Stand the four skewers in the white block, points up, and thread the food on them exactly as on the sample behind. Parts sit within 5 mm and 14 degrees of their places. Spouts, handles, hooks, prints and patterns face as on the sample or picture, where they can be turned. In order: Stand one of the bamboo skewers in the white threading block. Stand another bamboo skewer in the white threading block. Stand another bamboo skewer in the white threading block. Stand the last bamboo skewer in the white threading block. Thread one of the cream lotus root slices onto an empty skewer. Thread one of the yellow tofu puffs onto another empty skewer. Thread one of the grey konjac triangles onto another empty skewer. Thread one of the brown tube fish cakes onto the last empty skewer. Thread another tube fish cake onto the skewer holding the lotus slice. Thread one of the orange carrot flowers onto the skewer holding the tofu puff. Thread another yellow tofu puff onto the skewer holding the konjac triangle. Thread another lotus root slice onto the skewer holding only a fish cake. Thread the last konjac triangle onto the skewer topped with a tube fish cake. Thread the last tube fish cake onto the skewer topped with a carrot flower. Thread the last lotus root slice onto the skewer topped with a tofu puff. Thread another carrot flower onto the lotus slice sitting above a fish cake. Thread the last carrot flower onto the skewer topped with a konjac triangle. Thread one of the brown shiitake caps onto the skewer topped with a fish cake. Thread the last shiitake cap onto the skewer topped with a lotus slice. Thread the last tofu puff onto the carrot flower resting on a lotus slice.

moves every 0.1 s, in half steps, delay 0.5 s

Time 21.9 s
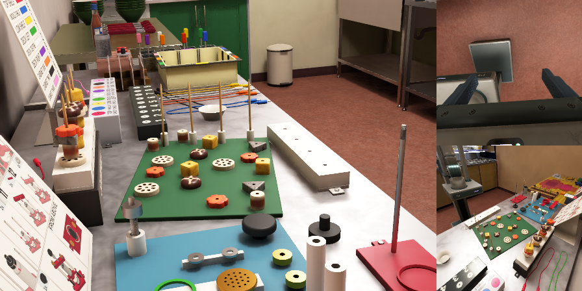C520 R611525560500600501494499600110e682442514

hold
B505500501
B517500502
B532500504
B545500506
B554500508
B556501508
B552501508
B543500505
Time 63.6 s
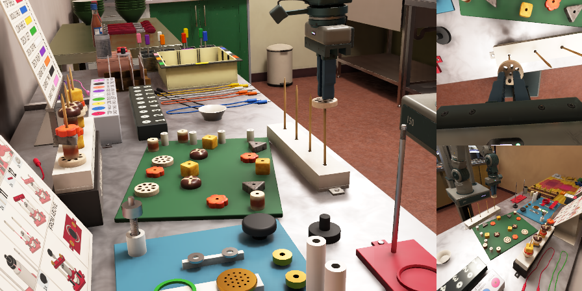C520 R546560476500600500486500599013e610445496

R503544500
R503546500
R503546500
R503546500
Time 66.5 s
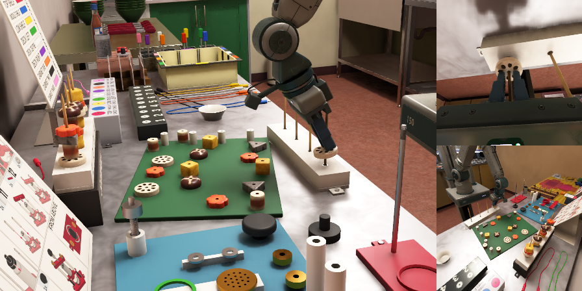C520 R548586476544590506486500599013e576464483

hold
hold
hold
R502500501
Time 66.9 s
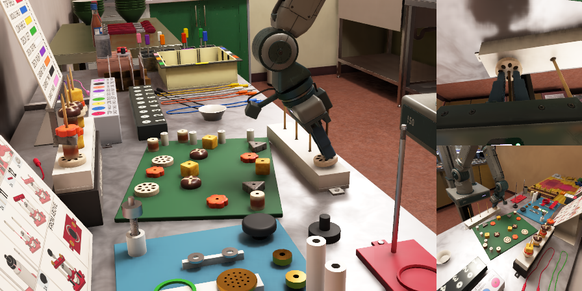C520 R548589476544590506486500599013e575466482

R499488502500500500528
R483484499
R463486495500500503500
R443496497498504512500
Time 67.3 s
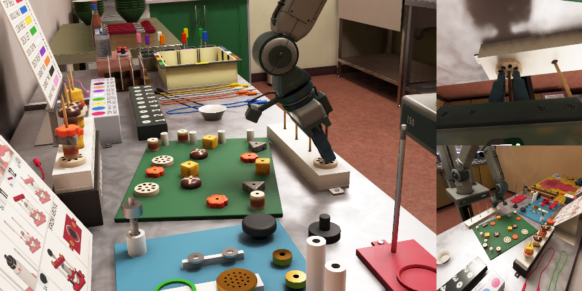C520 R548590476544590506486500599013e574466482

R435500503498510519500
R440502513497514526500
R448504516499516530500
R456506518500516531500
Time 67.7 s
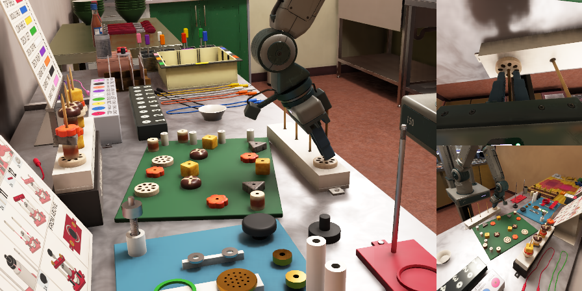C520 R546587476544590506486500599013e574466482

R456506518499516533500
R452506523500516531500
R451506525500516528500
R457506521501510521500
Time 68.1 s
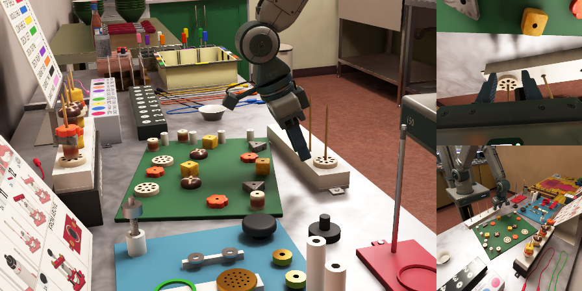C520 R533588478530595502494500600041e574465485

R465504518501504511500
R480502509
hold
hold
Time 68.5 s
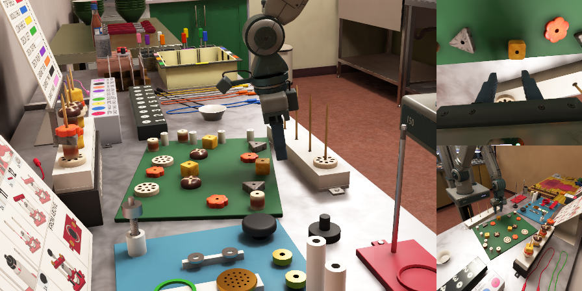C520 R523589482507600500506500600041e576463486

hold
R500518500500504500497
R500532500500508500496
R500538500
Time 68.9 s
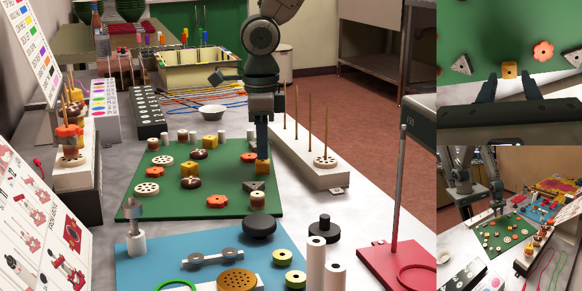C520 R517589485500600500509500600041e575464487

R502532501500502500497
R502518501
hold
R500500500
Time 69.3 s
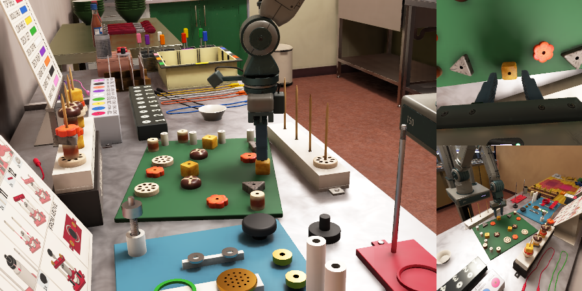C520 R517593485500600500512500599037e573466486

R500500500500500500497
hold
R500500500500500500497
hold
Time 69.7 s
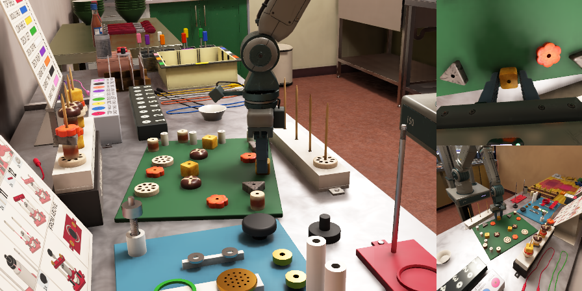C520 R517597485500600500513500599034e570468486

hold
hold
hold
hold
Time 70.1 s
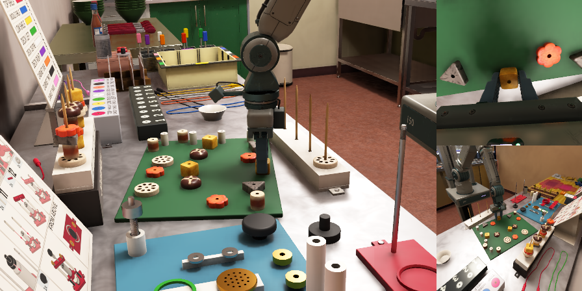C520 R517597485500600500513500599028e570468486

R500484500
R500466500500498500500
R506444502500492500500
R510430503500484500500
R515432504500476500500
R519444505500468500500
R521454507500466500500
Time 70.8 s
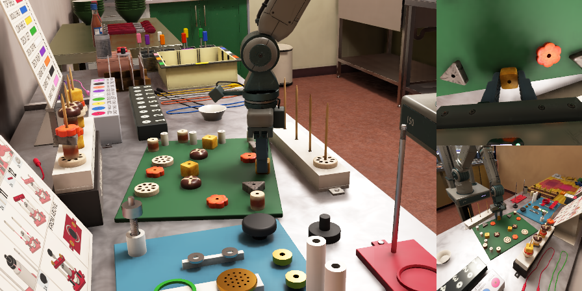C520 R517595485500600500513500599028e572466486

R521458507500466500500
R521462507500464500500
R519462505500464500500
R521462507500466500500
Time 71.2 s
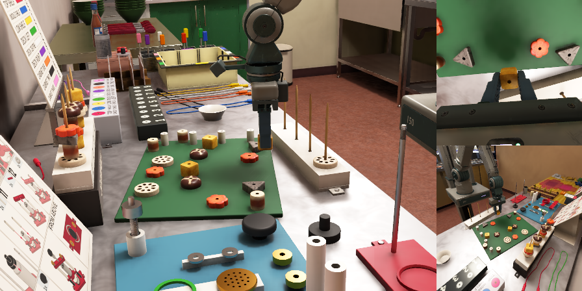C520 R519581486500600500499500600028e582458490

R522462508501466498500
R522460508501466498500
R525460508498466499500
R534456510498466499500
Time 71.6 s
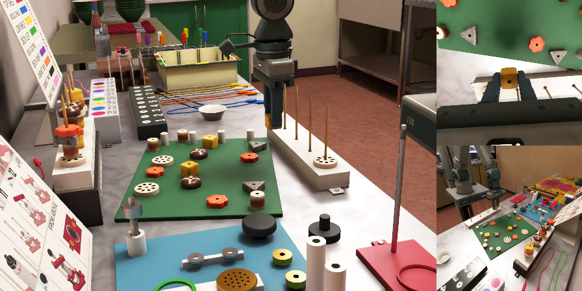C520 R524572487499600500472500596028e589453494

R538454511500468500500
R538466511500480500500
R532482511
R519494505
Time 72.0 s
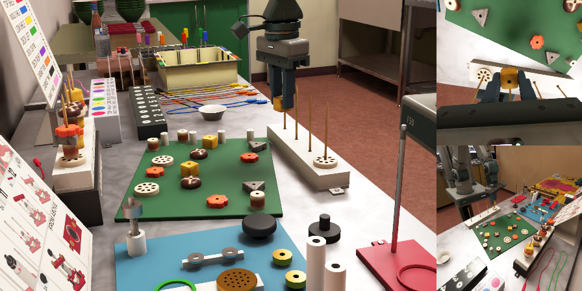C520 R529563489500600500445500584028e598449498

hold
R500500500
hold
R503500503
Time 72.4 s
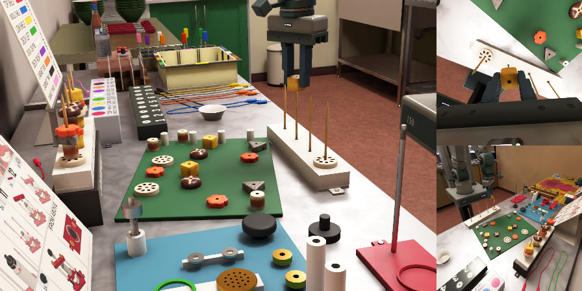C520 R537555491500600500433500574028e608445502

R512506510
R519510518
R519516518
R514520514
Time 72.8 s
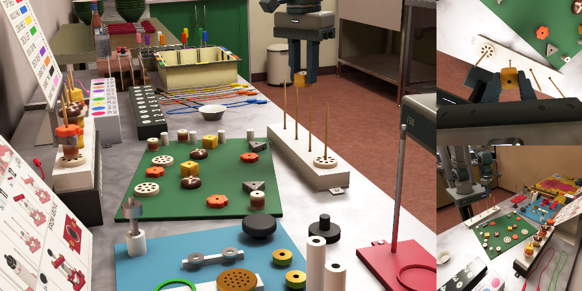C520 R538555491500600500433500574028e609445502

R506522508
R503520503
R500518500
R500516500500500500508
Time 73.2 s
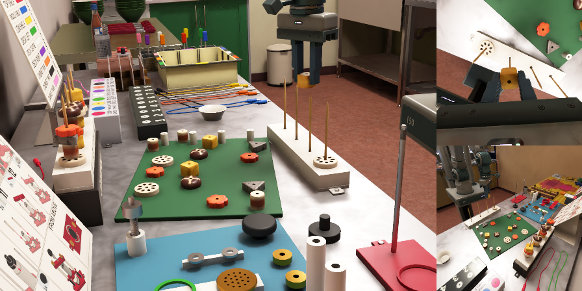C520 R541557494500600500433500574028e610444503

R500512500
hold
R500500500
R502496501
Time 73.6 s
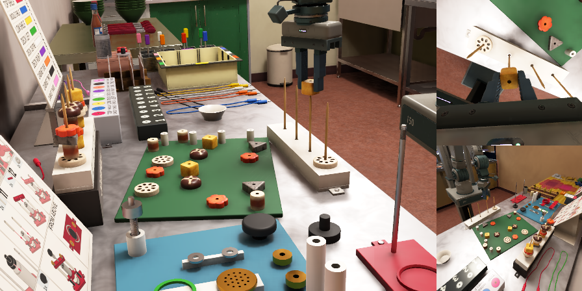C520 R542561495500600500433500575028e608445503

R503484503
R505470507
R505462507
R503464505
